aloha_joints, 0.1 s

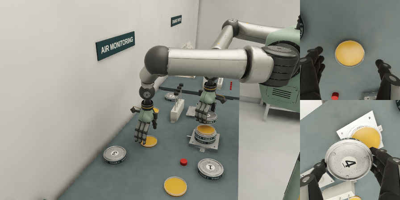R joints 99 0 -109 111 -69 2 110, 367 53 127, -1 0 -100, 1 100 0, 102, tips 0 -62 145, 23 52 147, 0 57 147, -23 53 147. L joints 96 43 -123 89 -61 5 -121, 552 310 58, 0 0 -100, 22 -98 0, 124, tips 0 72 144, 23 -70 147, 0 -70 146, -23 -70 147. Torso joints 779. Base. Camera -90 949 681, 63 -65 -43, -72 -70 -1
[1.671, 0.747, -2.147, 1.554, -1.061, 0.082, -2.118, 0.98, 0.000, 0.072, 0.144, 0.023, -0.070, 0.147, 0.000, -0.070, 0.146, -0.023, -0.070, 0.147, 1.731, 0.007, -1.905, 1.931, -1.200, 0.042, 1.913, 0.81, 0.000, -0.062, 0.145, 0.023, 0.052, 0.147, 0.000, 0.057, 0.147, -0.023, 0.053, 0.147, 0.779, 0.000, 0.000, 0.000]

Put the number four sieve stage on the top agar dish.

[1.672, 0.746, -2.146, 1.554, -1.063, 0.082, -2.116, 0.98, 0.000, 0.072, 0.145, 0.023, -0.070, 0.147, 0.000, -0.071, 0.146, -0.023, -0.070, 0.147, 1.722, -0.084, -1.889, 1.863, -1.204, 0.055, 1.941, 0.69, 0.000, -0.040, 0.147, 0.023, 0.039, 0.147, 0.000, 0.042, 0.148, -0.023, 0.040, 0.147, 0.779, 0.000, 0.000, 0.000]
